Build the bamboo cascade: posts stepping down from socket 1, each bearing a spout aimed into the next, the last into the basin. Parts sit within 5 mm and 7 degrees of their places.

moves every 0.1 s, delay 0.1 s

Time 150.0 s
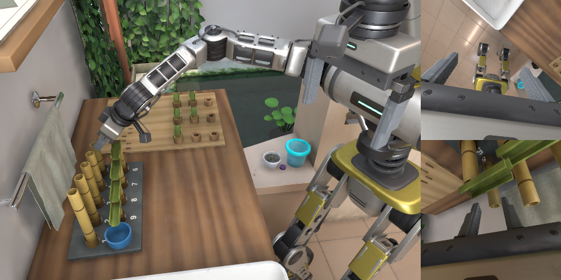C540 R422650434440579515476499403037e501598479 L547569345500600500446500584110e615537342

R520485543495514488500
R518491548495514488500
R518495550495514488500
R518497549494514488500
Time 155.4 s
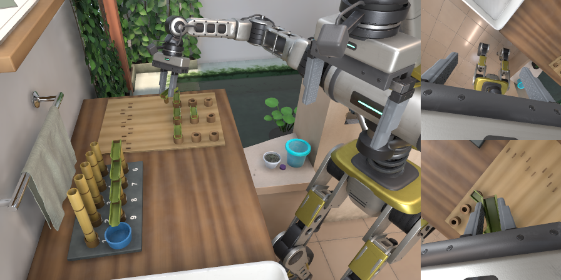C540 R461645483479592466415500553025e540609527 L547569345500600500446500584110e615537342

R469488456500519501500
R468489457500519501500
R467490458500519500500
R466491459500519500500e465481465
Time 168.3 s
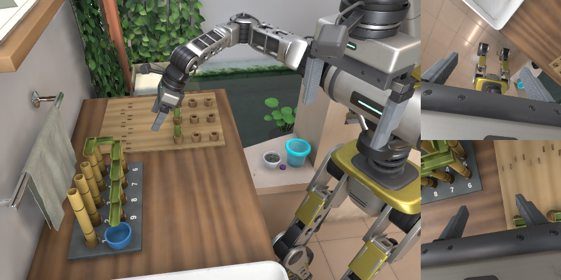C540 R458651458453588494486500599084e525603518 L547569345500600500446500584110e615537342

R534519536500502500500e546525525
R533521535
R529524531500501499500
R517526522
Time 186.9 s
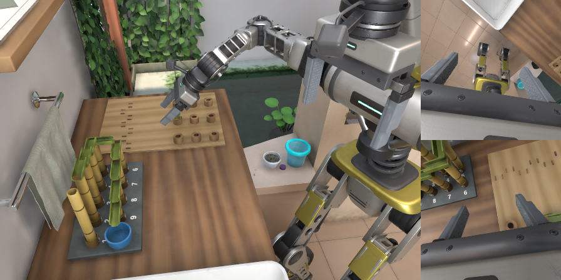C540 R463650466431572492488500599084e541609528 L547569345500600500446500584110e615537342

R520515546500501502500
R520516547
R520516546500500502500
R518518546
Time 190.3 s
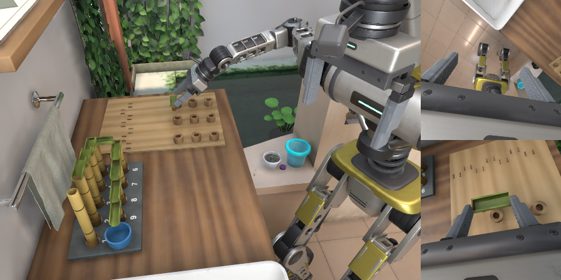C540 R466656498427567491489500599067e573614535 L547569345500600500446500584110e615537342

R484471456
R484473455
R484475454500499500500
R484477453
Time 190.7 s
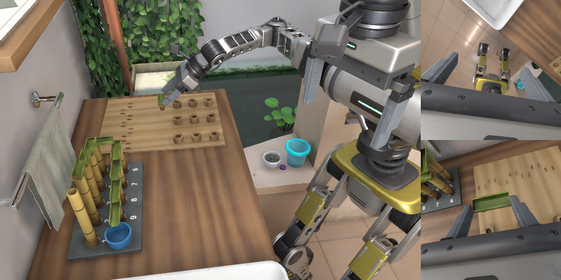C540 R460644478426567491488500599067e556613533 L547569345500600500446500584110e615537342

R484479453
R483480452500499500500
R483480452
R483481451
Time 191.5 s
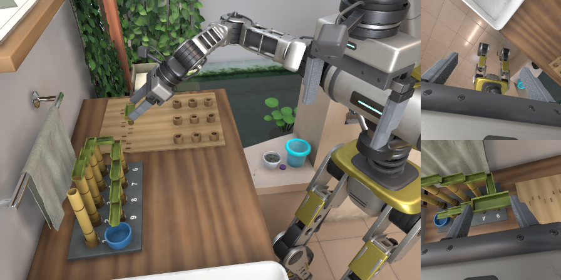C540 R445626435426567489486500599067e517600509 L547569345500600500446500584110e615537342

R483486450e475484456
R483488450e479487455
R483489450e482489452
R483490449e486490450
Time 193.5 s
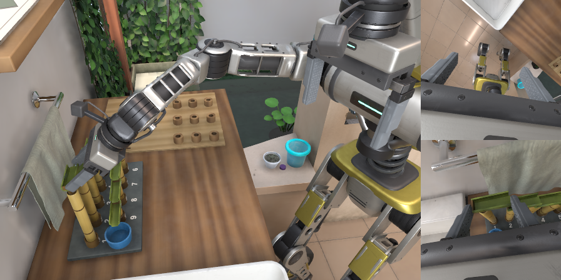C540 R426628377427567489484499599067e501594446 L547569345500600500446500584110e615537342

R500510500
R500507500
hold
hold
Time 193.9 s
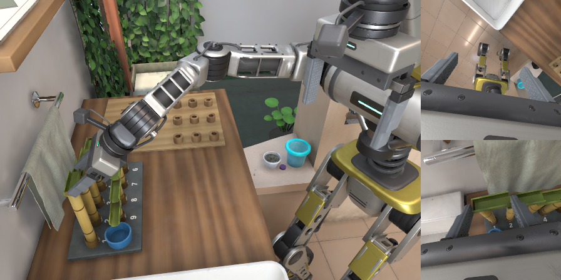C540 R426632377427567489484499599067e501596446 L547569345500600500446500584110e615537342

hold
R500501500500500500514
hold
hold
hold
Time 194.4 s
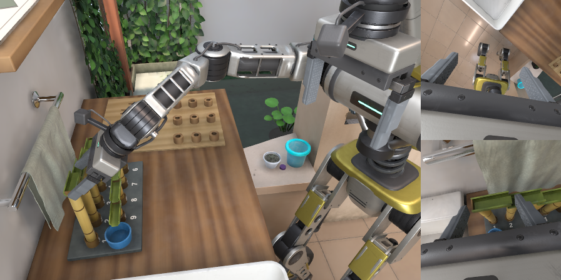C540 R426632377427567489484499599081e500596446 L547569345500600500446500584110e615537342

R501499500
R507493501
R514486503500500500492
R521479510
R524478518500500499483
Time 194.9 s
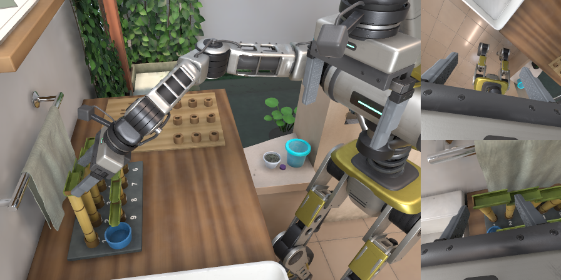C540 R429629377426567489484499599079e500594449 L547569345500600500446500584110e615537342

R519481530
R511486540e502491542
R506490546e504495544
R504493547e506499543
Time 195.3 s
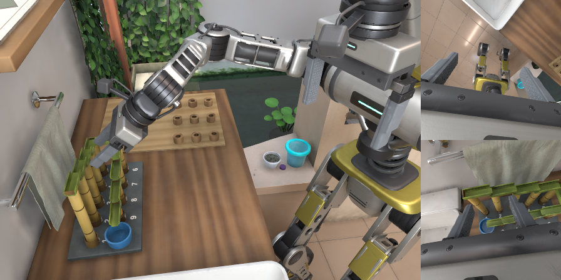C540 R437621390427567489484499599062e500590464 L547569345500600500446500584110e615537342

R506494545e509501543
R509494541500500500497
R510496533
R508498523
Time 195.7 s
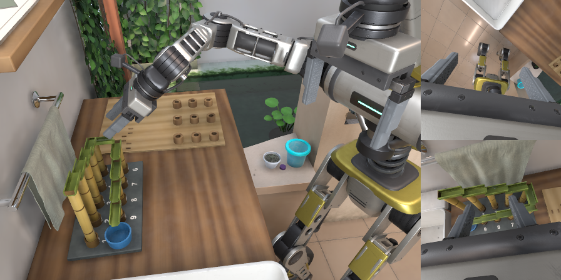C540 R440618410427567489484499599059e504590483 L547569345500600500446500584110e615537342

R505500512
hold
hold
hold
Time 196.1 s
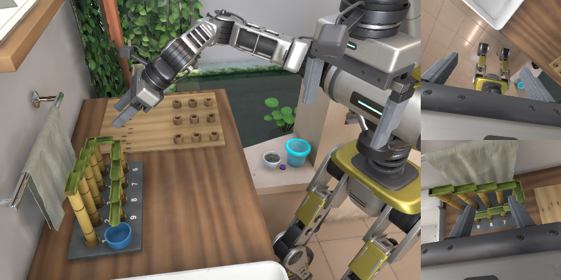C540 R443617416427567489484499599059e506591490 L547569345500600500446500584110e615537342

hold
hold
hold
hold
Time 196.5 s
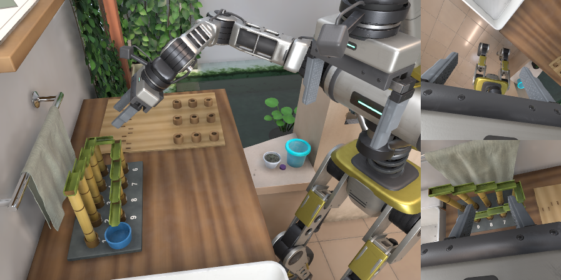C540 R442617416427567489484499599059e506591490 L547569345500600500446500584110e615537342

hold
hold
hold
hold
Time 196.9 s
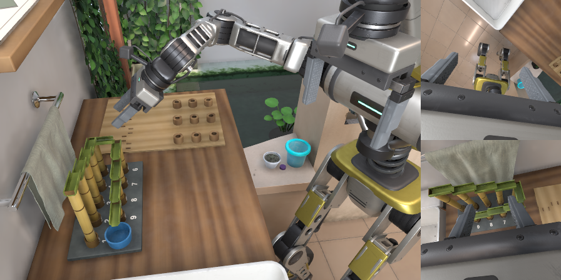C540 R442617416427567489484499599059e506591490 L547569345500600500446500584110e615537342

done
